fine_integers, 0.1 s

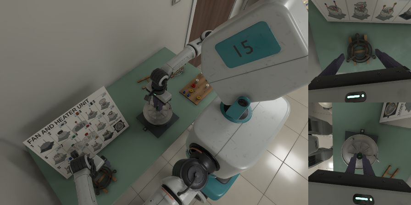R 390 28 957, 0 0 -100, 100 0 0, 22. L 352 480 872, 0 0 -100, 17 -99 0, 125. Camera 59 388 1809, 37 -37 -85, -71 -71 0
38973,2814,95660,-22223,-22170,7,2221,35171,48031,87178,31296,2667,9,12482

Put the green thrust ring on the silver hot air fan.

38972,2815,95160,-22223,-22179,2,22,35173,48028,87176,31299,2665,9,12482
